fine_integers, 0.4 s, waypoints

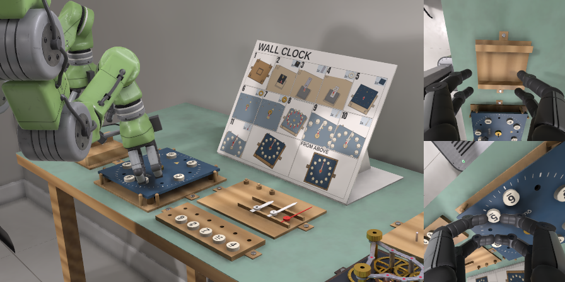R 397 -2 36, 16 -10 -98, 55 84 0, 17, tips 19 -17 131, 18 16 132, -18 7 127, -18 -7 127. L 426 305 94, 0 0 -100, 100 0 0, 80, tips 18 48 147, 18 -48 147, -18 -48 146, -18 48 146. Base. Camera -297 -1075 588, 59 73 -35, 76 -64 -6
39728,-193,3551,8497,28347,-751,1709,1853,-1694,13134,1842,1615,13161,-1842,673,12733,-1842,-713,12726,42574,30539,9361,-22156,-22242,7,7966,1842,4768,14654,1842,-4798,14675,-1842,-4787,14640,-1842,4777,14648,0,0,0

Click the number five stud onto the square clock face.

39718,-212,3153,8492,28347,-751,231,1853,-997,12735,1842,512,12559,-1842,500,12670,-1842,-541,12663,42566,30555,9358,-22154,-22240,20,8010,1842,4784,14653,1842,-4830,14674,-1842,-4753,14641,-1842,4787,14641,14,-10,0
